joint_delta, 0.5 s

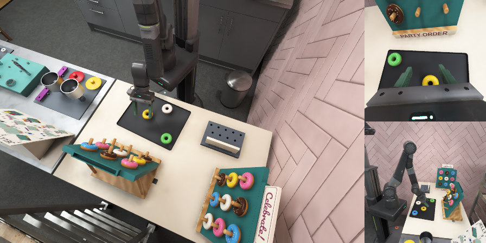R joints -35 33 131 11 -20 5, 402 145 93, 51 28 -81, 36 -93 -10, 69. Torso joints 531. Base. Camera 597 552 888, -32 -26 -91, -60 80 -1

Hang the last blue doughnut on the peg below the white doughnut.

R570429504448774514500 B500500500
